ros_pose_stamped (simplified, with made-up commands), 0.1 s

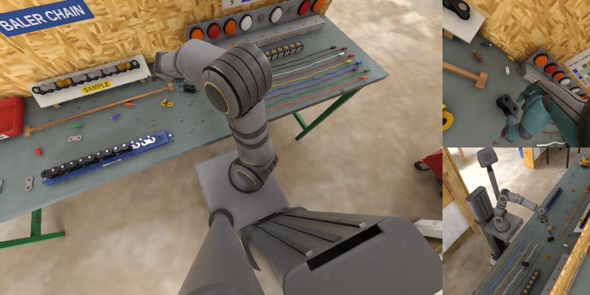R 509 106 66, -1 1 -100, 87 -49 -1, 19, tips 14 17 91, 14 61 92, 5 37 62. Base. Camera -8 138 578, 34 -14 -93, -37 -93 0
pose: {position: {x: 0.5089, y: 0.1062, z: 0.0658}, orientation: {x: -0.863, y: -0.506, z: 0.003, w: 0.005}}
gripper: {position: 0.0195}
thumb: {thumb_x: 0.0137, thumb_y: 0.0170, thumb_z: 0.0908}
index: {index_x: 0.0136, index_y: 0.0613, index_z: 0.0921}
middle: {middle_x: 0.0050, middle_y: 0.0368, middle_z: 0.0624}
base: {forward: 0.0000, left: 0.0000, turn_left: 0.000}

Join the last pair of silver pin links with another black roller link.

pose: {position: {x: 0.5306, y: 0.0754, z: 0.0485}, orientation: {x: -0.880, y: -0.475, z: 0.000, w: 0.001}}
gripper: {position: 0.0200}
thumb: {thumb_x: 0.0129, thumb_y: 0.0164, thumb_z: 0.0908}
index: {index_x: 0.0135, index_y: 0.0614, index_z: 0.0920}
middle: {middle_x: 0.0047, middle_y: 0.0368, middle_z: 0.0616}
base: {forward: -0.0001, left: 0.0001, turn_left: 0.000}
